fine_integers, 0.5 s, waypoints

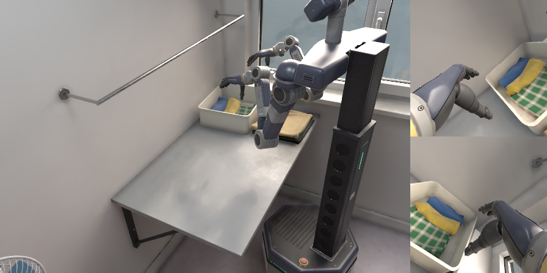R 578 -241 1042, 32 16 -94, 82 44 35, 96, tips 15 -12 123, 21 104 125, 4 106 126, -13 107 122, -28 104 102. L 488 80 1043, 36 -2 -93, -93 -5 -36, 96, tips 15 12 123, 21 -102 125, 4 -106 125, -13 -107 122, -28 -104 102. Base. Camera -543 1229 1808, 62 -55 -56, -70 -71 -7
57798,-24075,104161,14991,24967,4486,9600,1543,-1230,12301,2122,10422,12474,430,10605,12556,-1278,10685,12164,-2788,10418,10231,48825,8044,104319,-20742,19833,-4094,9600,1497,1236,12282,2122,-10178,12547,387,-10630,12490,-1296,-10671,12188,-2813,-10433,10225,0,0,0

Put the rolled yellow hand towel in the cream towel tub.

52183,-27758,106214,15391,24124,5351,9600,1547,-1252,12375,2122,10574,12453,419,10512,12483,-1272,10680,12168,-2850,10390,10267,41050,13624,106304,-19867,19776,-4428,9600,1507,1187,12263,2154,-10613,12367,391,-10649,12487,-1290,-10666,12192,-2781,-10393,10268,1,-8,-1
